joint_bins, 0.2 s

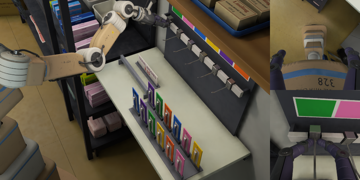R joints 59 22 -23 56 16 -64 117, 690 -508 285, 67 -52 -52, -60 -80 2, 6, tips 0 -11 146, 0 12 147. L joints 161 -15 -120 82 -35 73 -63, 283 -26 437, 0 0 -100, 0 -100 0, 126, tips 0 75 146, 0 -74 147. Torso joints 605. Base. Camera -442 -917 1124, 61 30 -73, 45 -89 1

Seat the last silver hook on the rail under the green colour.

125 127 128 127 129 132 129 0 128 128 128 128 128 128 128 128 128 128 128 128 128 255 128 128 128 128 128 128 128 128 128 128
